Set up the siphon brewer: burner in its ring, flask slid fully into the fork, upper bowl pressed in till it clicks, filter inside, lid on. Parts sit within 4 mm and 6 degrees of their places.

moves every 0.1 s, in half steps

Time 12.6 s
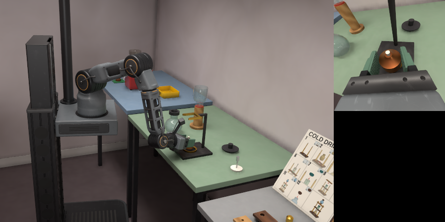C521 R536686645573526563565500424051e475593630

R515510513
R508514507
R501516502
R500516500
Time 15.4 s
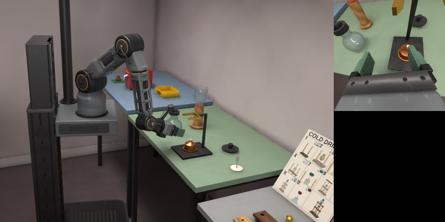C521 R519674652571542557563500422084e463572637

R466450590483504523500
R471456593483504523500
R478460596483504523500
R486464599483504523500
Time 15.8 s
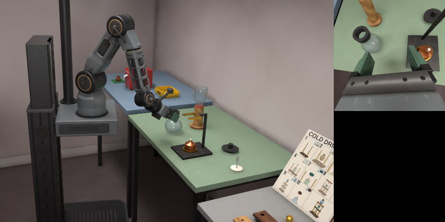C521 R513664671564560548560500420084e450556658

R493470602483504523500
R502480600483504523500
R511498593483504523500
R519512577488502520500
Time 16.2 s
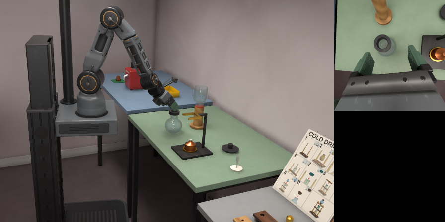C521 R513660691553576537558500418084e441550672

R522522548493500511500
R518522524498500504500
R509512508
hold
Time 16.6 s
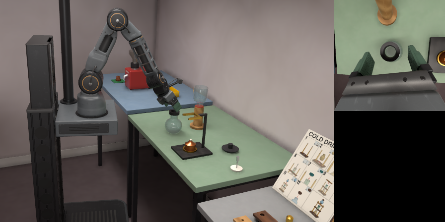C521 R516664699549580534557500418084e446552675

hold
hold
hold
R509516505
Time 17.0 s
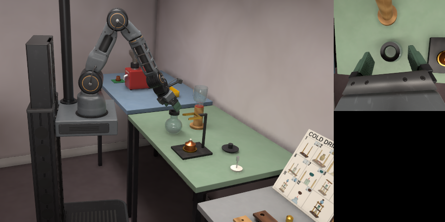C521 R516664699549580535557500418084e446552675

R520528512500500500460
R522534516500500500460
R517526512499500498460
R511516507499500498462
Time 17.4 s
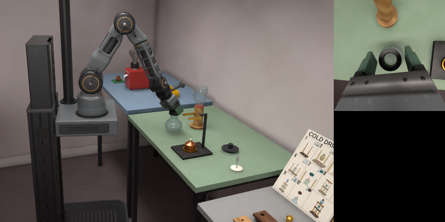C521 R520671701550580534557500418065e454556677

R504506502500500500500
hold
hold
hold
R499478498
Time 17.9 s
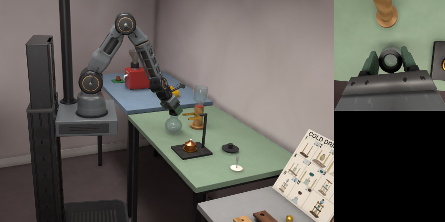C521 R520671701549580534557500418055e455557677

R496458488500502500500
R489444460500510500500
R482444431500516500500
R477452409500520500500
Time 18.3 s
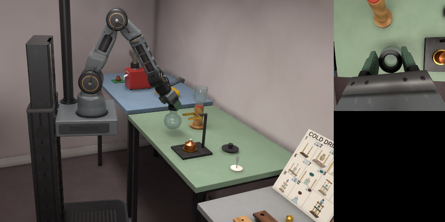C521 R519662696551580532553500416055e444551673

R476464400500522500500
R476472394500522500500
R480476392500522500500
R483480389500522500500
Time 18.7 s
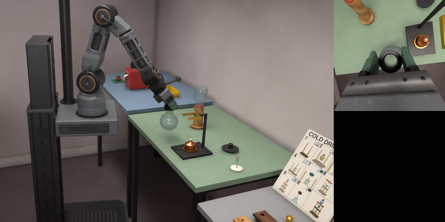C521 R514654672556579523538500408055e433548668

R487484389498522501500
R499486387498522501500
R515486392500522500500
R538488402500518500500
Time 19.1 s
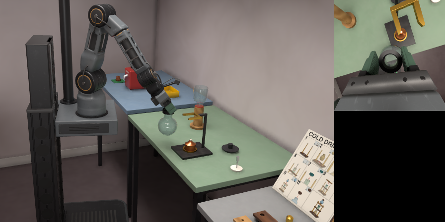C521 R513651649559580515523500403055e431548664

R553492421498510501500
R554498458
R541500488500502500500
R524498502
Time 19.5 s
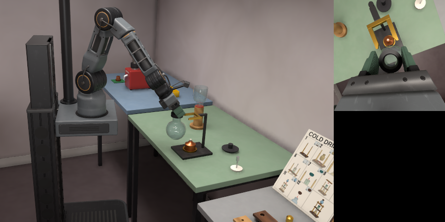C521 R523650639559580511519500402055e439551660

hold
R501500502
hold
hold
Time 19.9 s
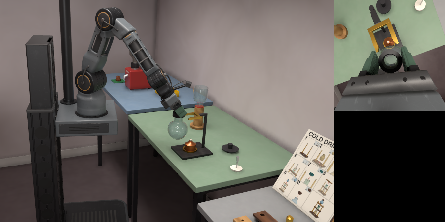C521 R525650639559580511519500402055e440551659

hold
R516498505
R534496511
R542498515
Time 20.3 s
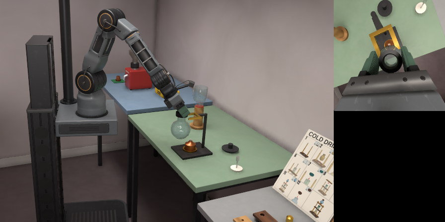C521 R529650641559580511519500402055e442552659

R541498517
R538498516
R537500515
R530502512
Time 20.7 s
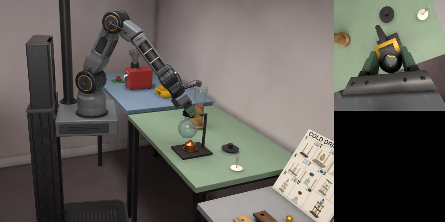C521 R537650644559580511519500402055e447554660

R524504512
R520506510
R515506506
hold
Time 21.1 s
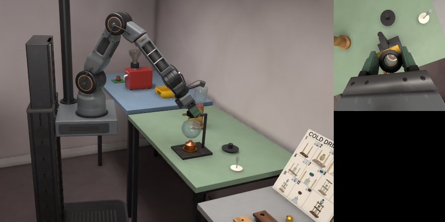C521 R541651646559580511519500402055e450555660

R501506502
hold
hold
R500500500500500500500
hold
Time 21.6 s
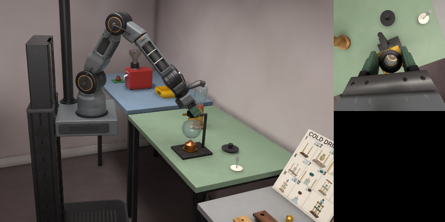C521 R541651646560580510518499402055e450555660

hold
hold
R500500500500500500511
hold
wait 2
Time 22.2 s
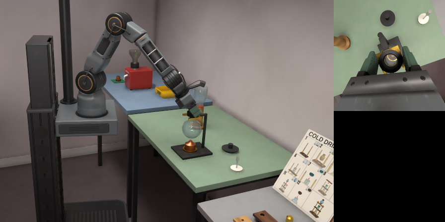C521 R541651646560580510518499402065e450555660

hold
R490488497501500502500
R478472497501500502528
R467452513500494500500
